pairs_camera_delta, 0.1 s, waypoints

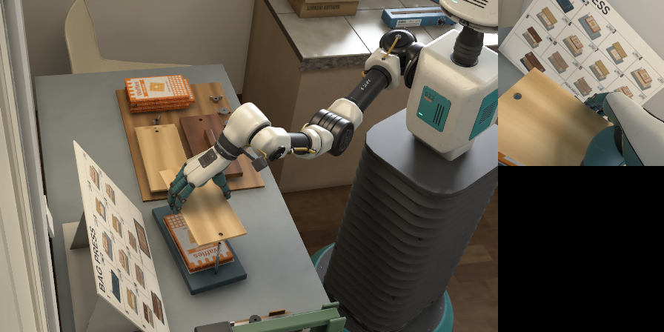R -109 83 1537, -11 73 67, -90 22 -38, 96, tips 15 -18 120, 21 111 121, 4 110 123, -13 110 120, -28 103 103. Base. Camera 1251, 12 -74 -67

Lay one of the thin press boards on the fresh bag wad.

position x=-2 y=+13 z=+10 rotation rx=-0.2 ry=-0.1 rz=+0.1 grip=-1 thumb thumb_x=+0 thumb_y=+6 thumb_z=+2 index index_x=+0 index_y=-6 index_z=+2 middle middle_x=+1 middle_y=-3 middle_z=+1 ring ring_x=+0 ring_y=-3 ring_z=+1 little little_x=+0 little_y=+0 little_z=+0 | base forward=+0 left=+0 turn_left=+0.0
